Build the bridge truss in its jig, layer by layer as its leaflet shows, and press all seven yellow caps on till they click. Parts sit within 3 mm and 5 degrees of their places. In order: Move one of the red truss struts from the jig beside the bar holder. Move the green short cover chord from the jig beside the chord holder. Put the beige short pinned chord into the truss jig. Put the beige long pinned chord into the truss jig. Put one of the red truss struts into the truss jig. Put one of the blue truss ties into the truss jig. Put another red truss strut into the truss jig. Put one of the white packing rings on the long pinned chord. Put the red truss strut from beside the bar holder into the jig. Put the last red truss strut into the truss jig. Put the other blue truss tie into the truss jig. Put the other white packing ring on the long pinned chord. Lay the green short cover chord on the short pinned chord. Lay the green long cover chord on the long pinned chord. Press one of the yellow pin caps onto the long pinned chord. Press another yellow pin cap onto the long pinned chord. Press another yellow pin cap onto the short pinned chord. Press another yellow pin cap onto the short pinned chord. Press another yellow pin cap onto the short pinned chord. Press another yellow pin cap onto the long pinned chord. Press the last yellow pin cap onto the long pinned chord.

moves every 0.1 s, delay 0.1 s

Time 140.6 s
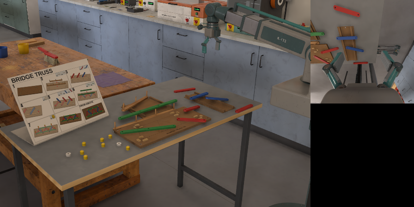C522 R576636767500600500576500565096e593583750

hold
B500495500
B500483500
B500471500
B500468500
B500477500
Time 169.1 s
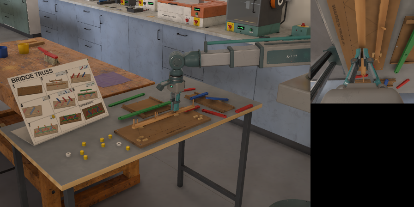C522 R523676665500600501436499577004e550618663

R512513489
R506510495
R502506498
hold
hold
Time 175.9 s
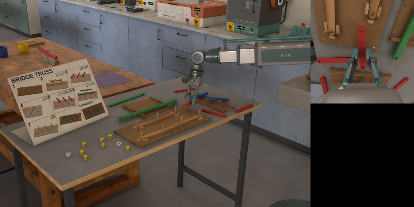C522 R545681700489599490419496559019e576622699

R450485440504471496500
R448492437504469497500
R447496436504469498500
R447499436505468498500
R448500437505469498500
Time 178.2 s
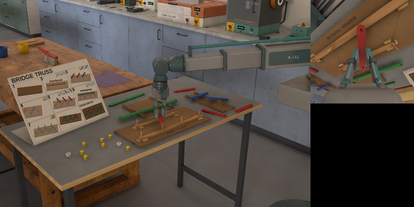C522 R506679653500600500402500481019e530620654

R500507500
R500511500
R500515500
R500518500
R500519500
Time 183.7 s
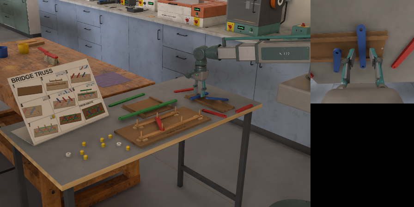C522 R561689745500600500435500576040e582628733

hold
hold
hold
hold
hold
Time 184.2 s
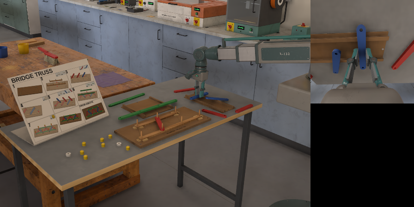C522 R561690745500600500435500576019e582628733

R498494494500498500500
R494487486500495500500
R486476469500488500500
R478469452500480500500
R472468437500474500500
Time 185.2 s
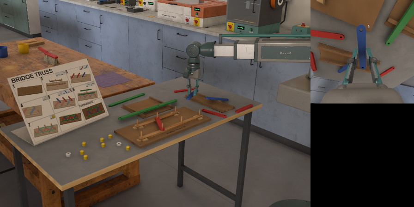C522 R547676714501600501409500540019e570617706

R465499423499468500500
R466500424499469500500
R469500431499472500500
R474501440499476500500
R481503457499482500500
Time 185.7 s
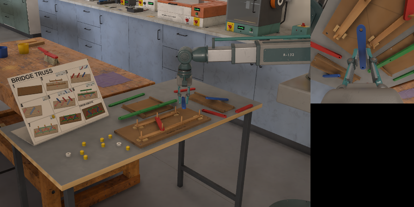C522 R534676684500600501400500498019e558617681

R488505472500488500500
R494506485
R497505493
R499504498
R499503500
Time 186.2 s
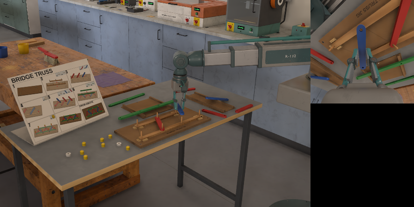C522 R529678672500600501402501481019e553618671

R500502500
hold
hold
hold
R500502500
R500503501
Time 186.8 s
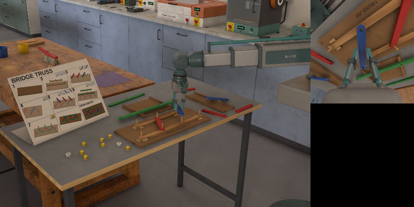C522 R528678672500600501402500481019e553619671

R500504501
R500505501
R500506500
R500508500
R500511500
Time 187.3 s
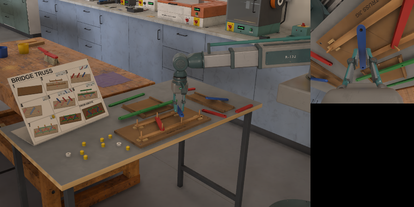C522 R528680672500600501402500481019e553620671

R500515500
R500518500
R499518500
R500515500
R500510500
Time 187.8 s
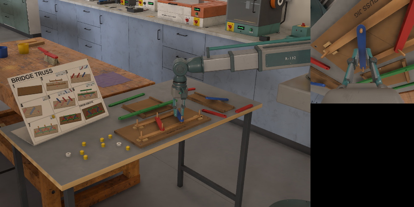C522 R528686672500600501402500481019e553625671

hold
hold
hold
R500501500500500500515
hold
hold
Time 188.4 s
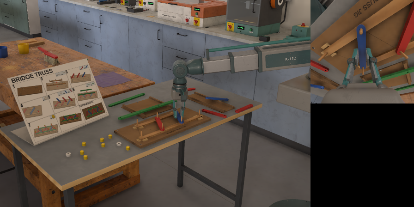C522 R528688672500600500402500481020e553627671

hold
hold
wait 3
R500493500
R500486501
R501476506500502500500
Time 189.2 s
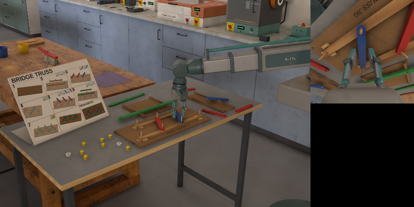C522 R528687672500600500402500481034e553627671

R502470515500506500506
R505472533500512500500
R507477551500519500500
R510486567500525500500
R511492576500528500500
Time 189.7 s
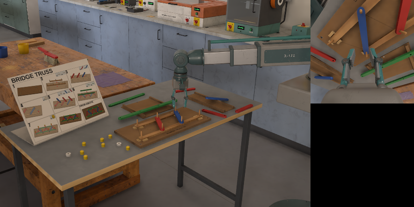C522 R530677683500600500400500496040e554619678

R512496580500529500500
R512498581500530500500
R512500582500530500500
R513500582501530500500
R513500582501530500500
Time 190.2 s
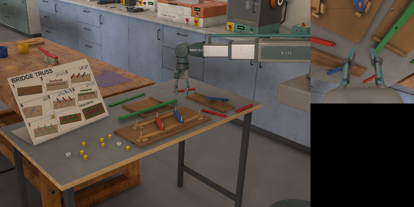C522 R534676715500600499407500536040e558617705

R513500582501531500500
R512501583501531500500
R512503583500530500500
R512508582500530500500
R512513581500530500500
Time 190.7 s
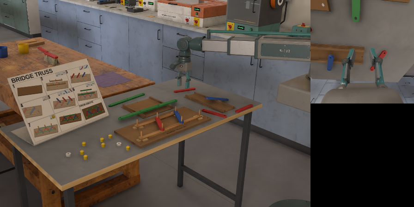C522 R539676748500600499429500571040e561617734

R511518573501527499500
R510521563501523499500
R507521546501517500500
R505519530501511500500
R503514516
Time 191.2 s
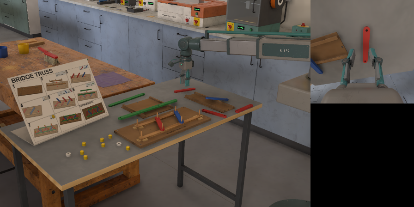C522 R543684774500600500456500590040e563623758

R501509507
hold
hold
R500501500
hold
hold
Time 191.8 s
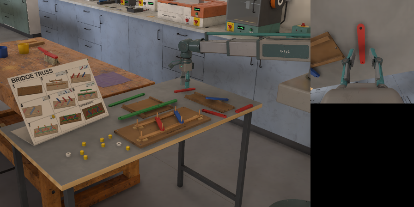C522 R543687777500600500459500591040e563627762

R500504500
R500508499
R500514499
R500516499
R500514500
R500510500500500500460
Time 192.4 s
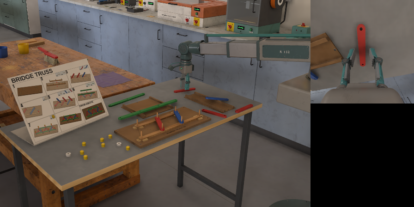C522 R543690776500600500459500591040e563630762

hold
R500503500
R500502500
hold
hold
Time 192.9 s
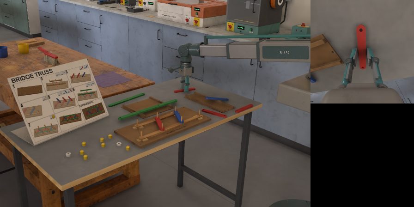C522 R543693776500600500459500591021e563632762

hold
hold
R500494500
R500487499500501500500
R498475494500502500500
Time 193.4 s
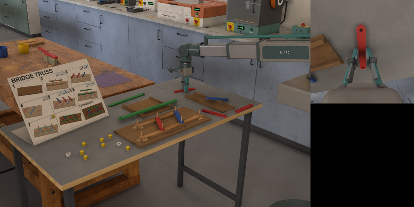C522 R543693776500600500459500591019e563632762

R495466487500505500500
R487461470500511500500
R480463454500517500500
R474471439500522500500
R471482431499525500500
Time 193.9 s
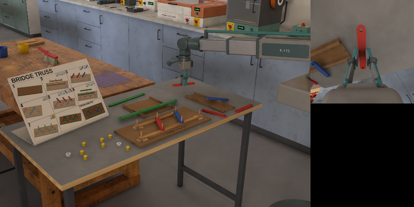C522 R540680769500600500469500595019e561621755

R469491427499526500500
R469496425499527500500
R468499425500527500500
R468499425500527501500
R468500425500527501500
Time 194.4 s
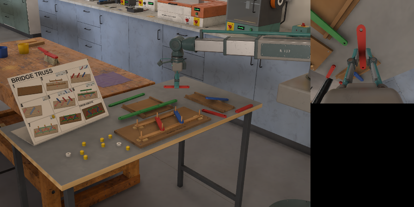C522 R528676740501600500504500600019e550617730

R468500424499527501500
R469500424499527500500
R469500425499528500500
R469500425499528500500
R468500425499528500500
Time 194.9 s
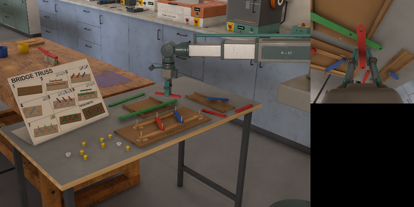C522 R515676710500600501540499592019e539617704

R468500425499527500500
R468500425500527500500
R468500425500527501500
R468500424500527501500
R468500424499527501500
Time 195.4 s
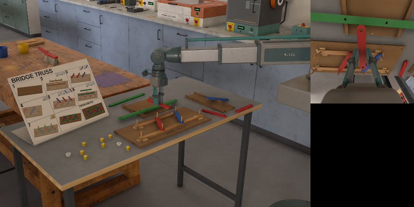C522 R503676680501600501571499570019e527617678

R468500424499527500500
R469500425499527500500
R469500426499527500500
R472500433500525500500
R476501442500521500500
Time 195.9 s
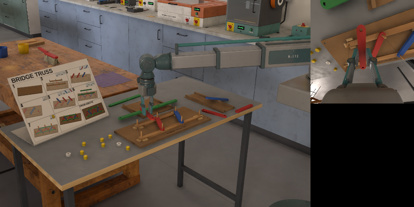C522 R490676650500600500592500539019e515617652

R483503458500515500500
R489505473499510500500
R494505486
R497505494
R499504498
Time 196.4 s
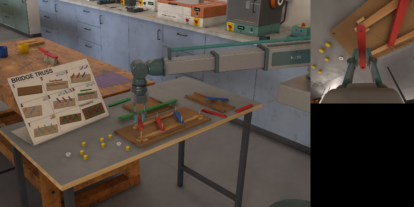C522 R483677634500600500598500519019e507618638

R500503499
R500502500
hold
hold
hold
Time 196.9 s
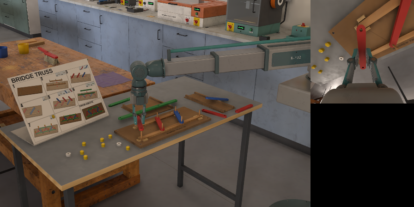C522 R483678633500600500598500518019e507619637

R500502500
R500503501
R500504501
R500505501
R500506500
R500507500
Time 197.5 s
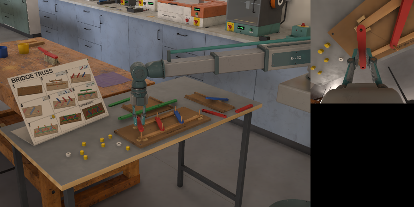C522 R483680633500600500598500518019e507620637

R500511500
R500515500
R500518500
R500518500
R500515500
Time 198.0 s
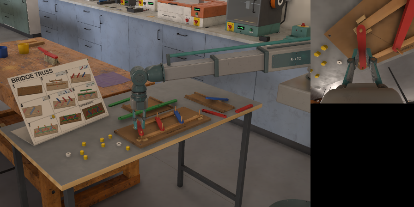C522 R483685633500600500598500518019e507625637

R500510500
hold
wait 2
R500501500500500500515
hold
hold
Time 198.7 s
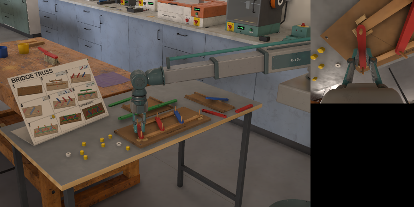C522 R483688633500600500598500518019e507628637

hold
hold
hold
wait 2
R500493500
R499487499
